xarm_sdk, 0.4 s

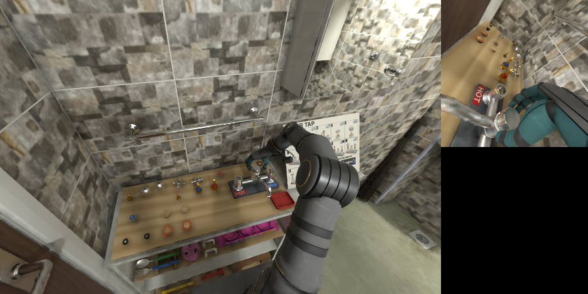R 485 -153 127, 0 0 -100, 42 91 0, 39, tips 13 13 105, 20 65 105, 5 65 105. Camera 22 135 668, 75 -21 -63, -27 -96 0
arm.set_servo_cartesian([485.3, -153.3, 126.7, 179.9, 0.0, 155.1])
arm.set_gripper_position(410)
arm.move_thumb(12.8, 13.3, 104.6)
arm.move_index(20.1, 64.8, 105.3)
arm.move_middle(5.0, 64.8, 105.0)

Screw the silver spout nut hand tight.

arm.set_servo_cartesian([485.1, -153.2, 126.4, 179.9, 0.0, 155.0])
arm.set_gripper_position(262)
arm.move_thumb(12.8, 21.4, 104.7)
arm.move_index(20.1, 56.2, 105.3)
arm.move_middle(5.0, 58.1, 105.0)
